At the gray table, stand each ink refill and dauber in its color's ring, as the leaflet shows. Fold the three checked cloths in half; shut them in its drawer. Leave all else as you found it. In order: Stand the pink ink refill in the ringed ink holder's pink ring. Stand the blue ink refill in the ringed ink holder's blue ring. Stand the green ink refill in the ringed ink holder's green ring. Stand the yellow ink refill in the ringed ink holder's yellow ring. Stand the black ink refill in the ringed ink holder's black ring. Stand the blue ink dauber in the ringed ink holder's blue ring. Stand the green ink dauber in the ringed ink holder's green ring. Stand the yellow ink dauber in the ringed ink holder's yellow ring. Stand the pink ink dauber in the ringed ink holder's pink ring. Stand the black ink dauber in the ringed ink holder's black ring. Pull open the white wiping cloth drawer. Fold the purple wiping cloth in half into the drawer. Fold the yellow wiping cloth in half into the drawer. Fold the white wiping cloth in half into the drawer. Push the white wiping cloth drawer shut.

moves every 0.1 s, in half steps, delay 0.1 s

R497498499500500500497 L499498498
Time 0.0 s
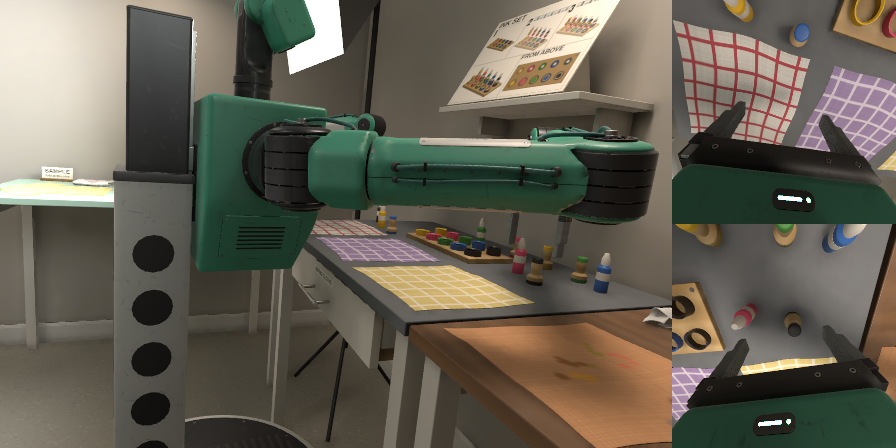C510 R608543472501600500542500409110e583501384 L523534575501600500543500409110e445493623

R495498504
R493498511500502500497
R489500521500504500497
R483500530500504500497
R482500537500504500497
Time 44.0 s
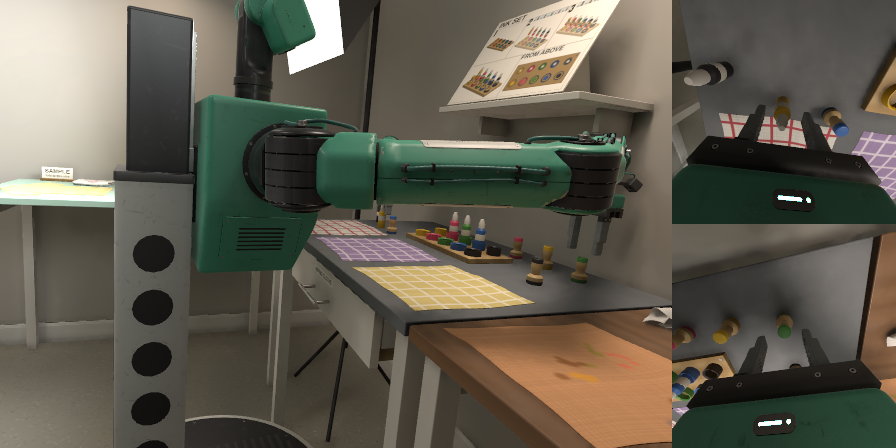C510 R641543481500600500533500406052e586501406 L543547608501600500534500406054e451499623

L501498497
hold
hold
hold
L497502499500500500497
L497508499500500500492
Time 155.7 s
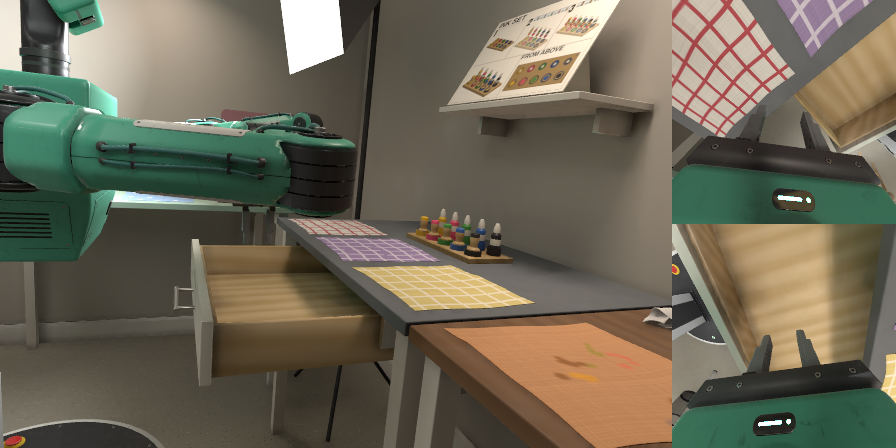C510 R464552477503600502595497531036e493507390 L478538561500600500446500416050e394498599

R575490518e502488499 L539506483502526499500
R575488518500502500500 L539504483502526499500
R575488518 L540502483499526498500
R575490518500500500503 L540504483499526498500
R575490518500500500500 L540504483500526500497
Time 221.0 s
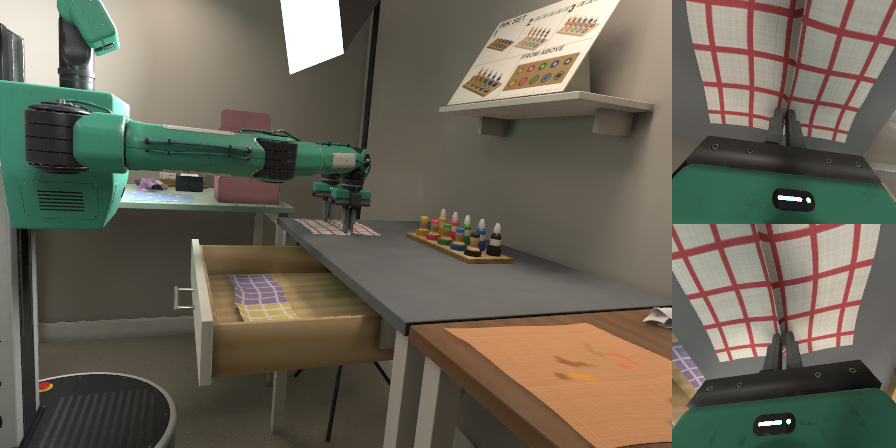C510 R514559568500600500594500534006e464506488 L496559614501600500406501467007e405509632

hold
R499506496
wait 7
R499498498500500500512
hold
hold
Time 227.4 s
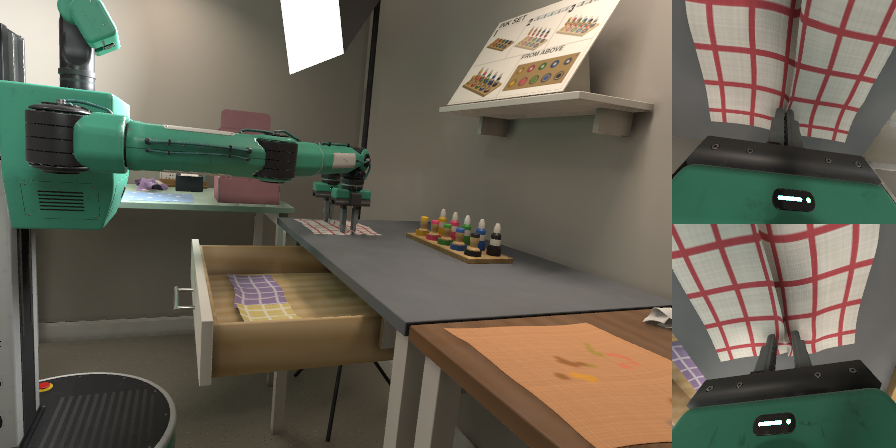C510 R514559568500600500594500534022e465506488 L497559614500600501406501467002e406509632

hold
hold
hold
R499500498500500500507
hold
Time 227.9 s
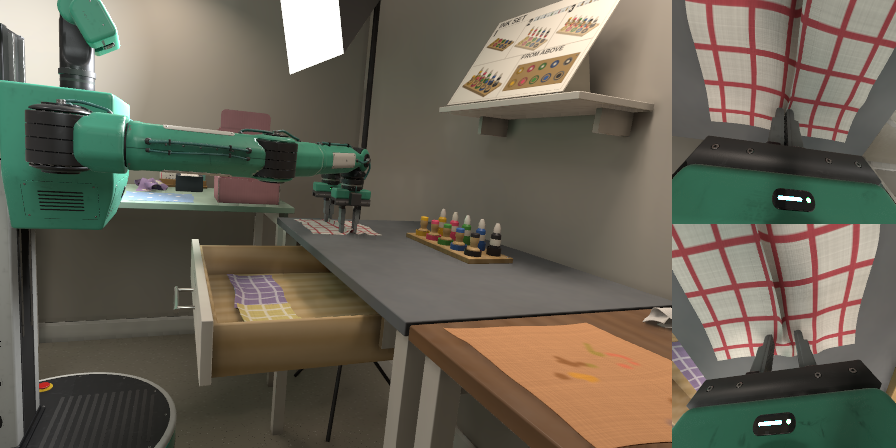C510 R514559568500600500594500534037e465506488 L497559614500600501406501467002e406509632

hold
hold
R499500498500500500506
hold
hold
hold
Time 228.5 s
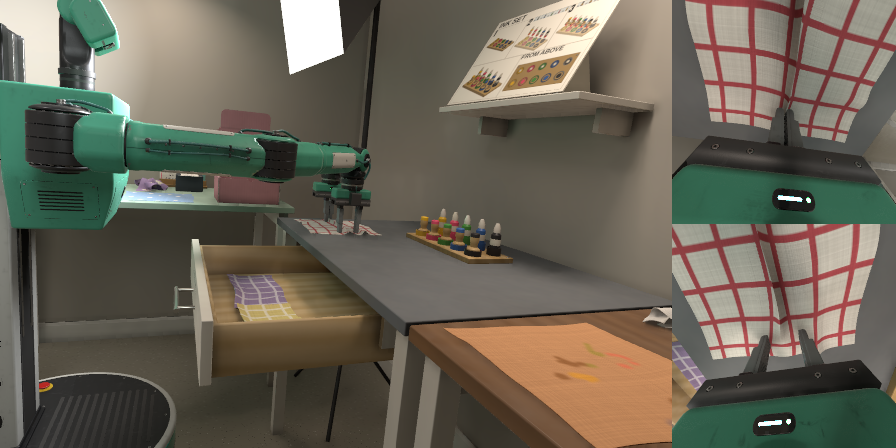C510 R514559568500600500594500534042e464506489 L497559614500600501406501467002e406509632

hold
hold
R499498498
R499494496
R494492496500502500500
R490488495
R490488495
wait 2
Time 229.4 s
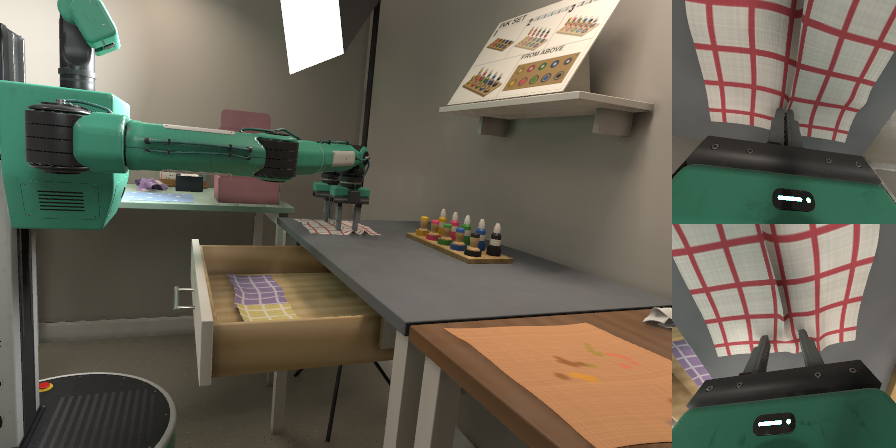C510 R513557567500600500594500533043e465505487 L497559614500600501406501467002e406509632

R497500499
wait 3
R497500499
R497502499
R499504498
R499504498
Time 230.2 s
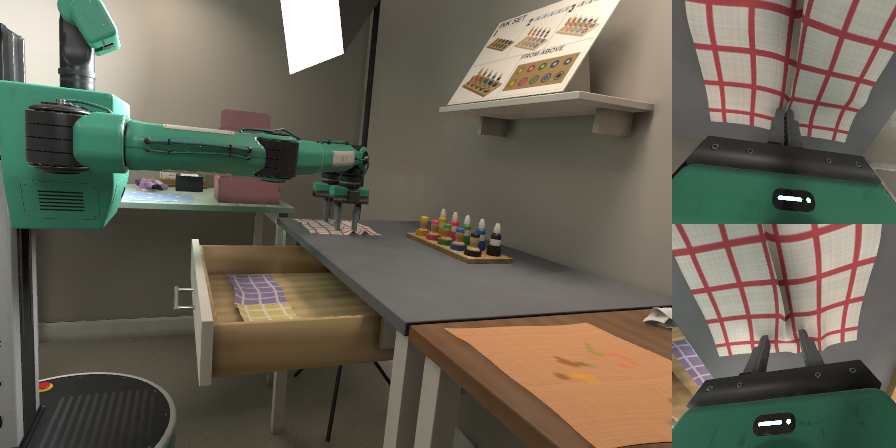C510 R512558567500600500594500533043e465506487 L497559614500600501406501467002e406509632

hold
R497502499
hold
hold
hold
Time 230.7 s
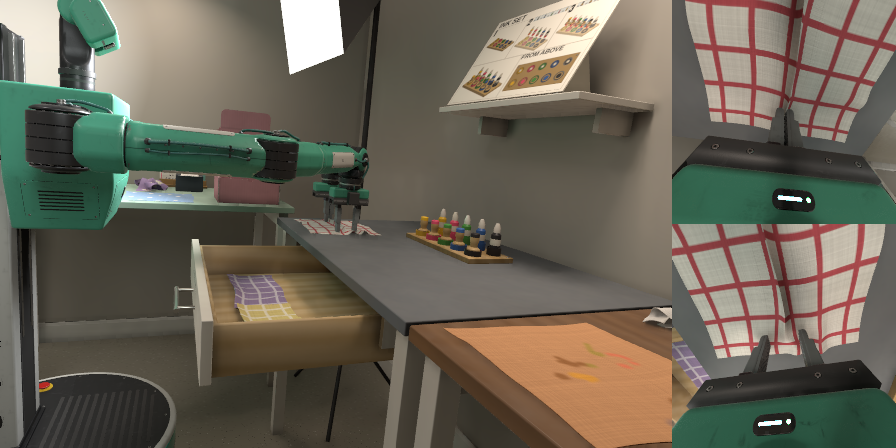C510 R512559567500600500594500533043e465506487 L497559614500600501406501467002e406509632

R499500498
R499502498
R499504498
R497506499
R497506499
hold
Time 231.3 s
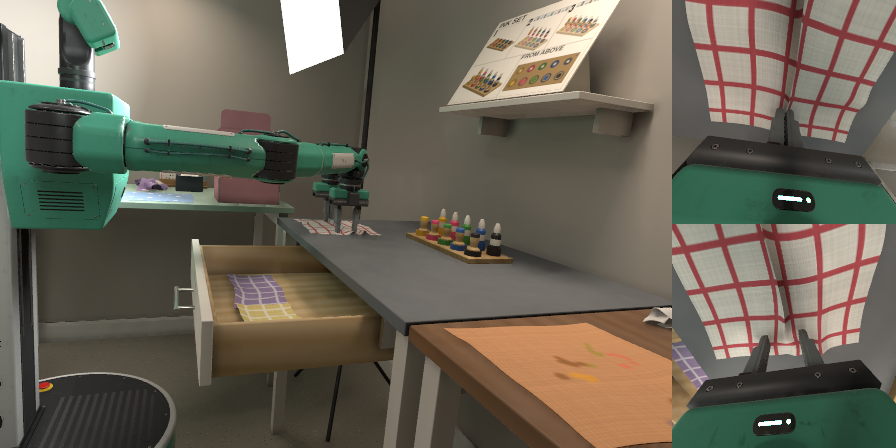C510 R512559567500600500594500533043e465506487 L497559614501600501406501467002e406509632

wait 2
R499508498501498502493
R499506498
R497506497500500500500
hold
R497506497499500503496
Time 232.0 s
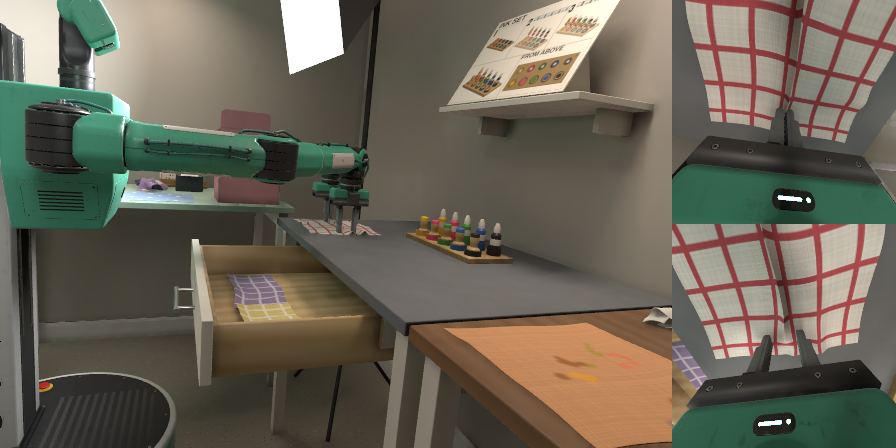C510 R513559567501600500594499534036e465507487 L497559614500600501406501467002e406509632

hold
R497506499500500500500
hold
R497506497501500502494
hold
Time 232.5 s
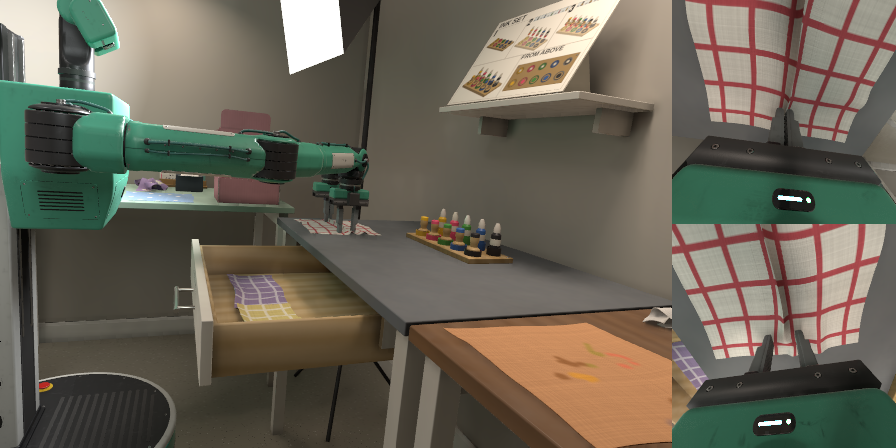C510 R513559567501600500594500534027e465507487 L497559614501600501406501467002e406509632

hold
hold
R497506499500500500495
hold
hold
hold
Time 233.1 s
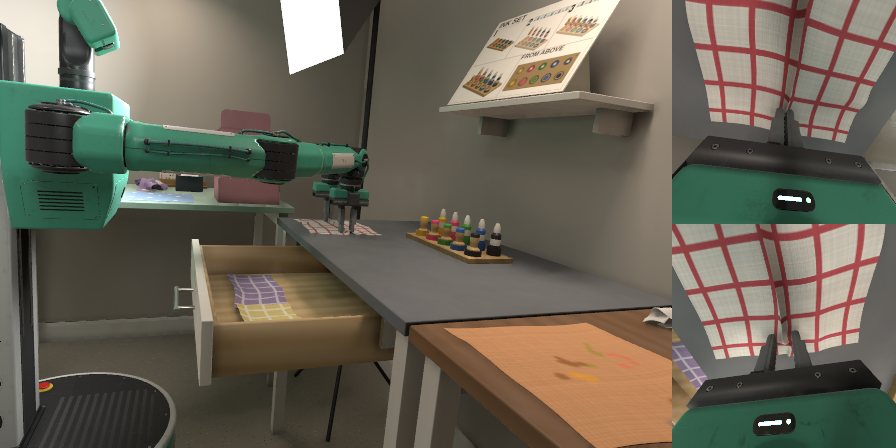C510 R513559567501600500594499534022e465507487 L497559614501600501406501467002e406509632

R497504497501500502494
hold
R497506497
hold
R497506499498500501495
hold
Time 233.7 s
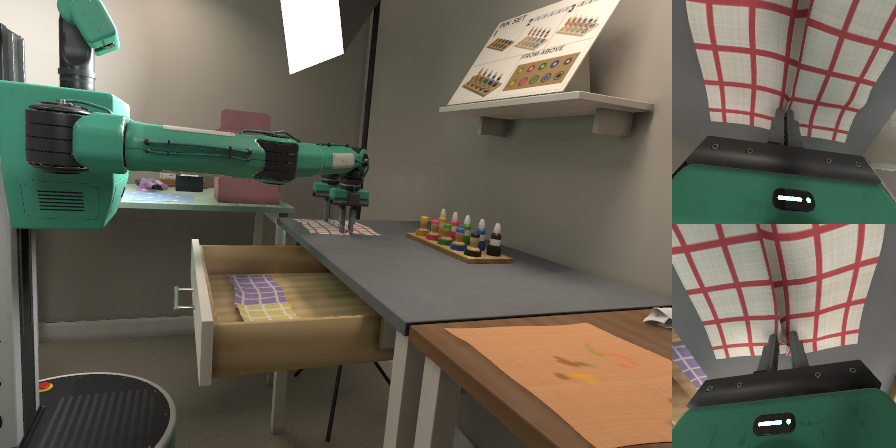C510 R512559567500600500594500534017e465507487 L497559614500600501406501467002e406509632

hold
hold
R497506497501500502495
hold
hold
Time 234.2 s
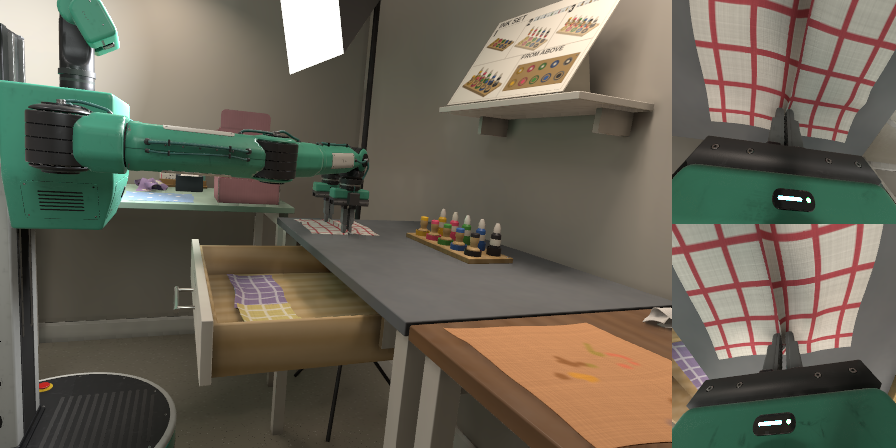C510 R513559567500600500594500534006e465507487 L497559614501600501406501467002e406509632

R497506497500500500500
hold
hold
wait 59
R497508497501500502497
hold
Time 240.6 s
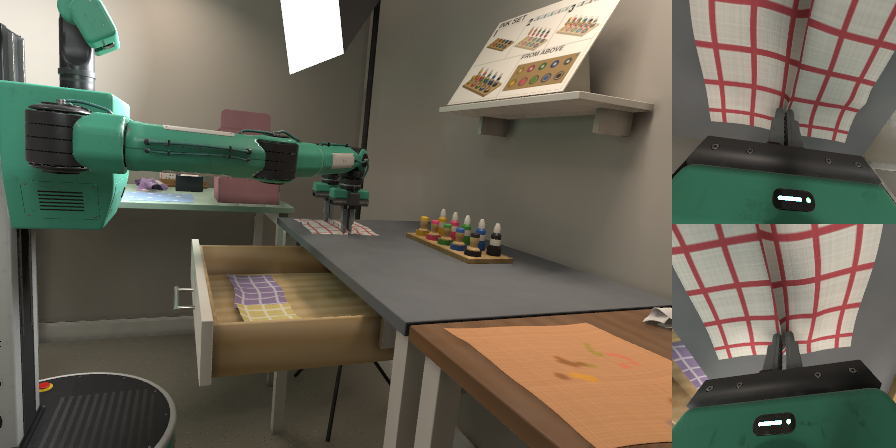C510 R513559567500600500594500534006e465507487 L497559614501600501406501467002e406509632

hold
hold
R497508497498500501497
hold
hold
